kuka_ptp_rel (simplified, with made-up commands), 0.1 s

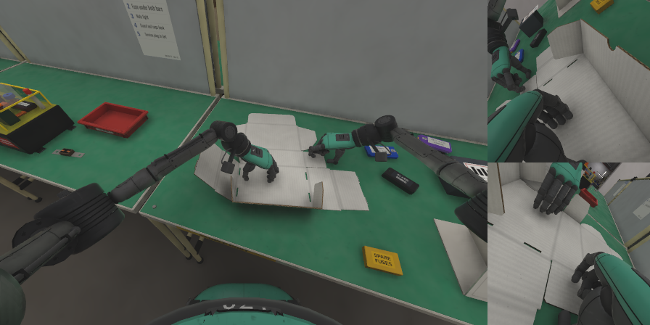R joints 57 43 -58 48 118 -68 -92, 558 -283 2, 6 20 -98, 25 95 20, 27, tips 16 18 107, 16 76 108, 7 43 74, -10 40 66, -21 39 60. L joints 51 18 -59 79 73 -66 -49, 467 -52 17, 1 -1 -100, 3 100 -1, 61, tips 15 -5 124, 21 -81 125, 4 -80 125, -12 -80 121, -28 -82 109. Torso joints 280. Base. Head 0 46. Camera 113 -1 530, 64 0 -77, 0 -100 0

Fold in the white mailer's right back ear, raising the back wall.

R: PTP_REL {A1 0.99, A2 0.37, A3 -2.22, A4 0.40, A5 1.63, A6 0.76, A7 0.06}
R: GRIP(29.7)
L: PTP_REL {A1 0.09, A2 0.05, A3 0.03, A4 0.20, A5 -0.01, A6 -0.11, A7 0.17}
L: GRIP(63.2)
L: SET_thumb({thumb_x 0.5, thumb_y -2.4, thumb_z 0.8})
L: SET_index({index_x 0.2, index_y 1.4, index_z 0.0})
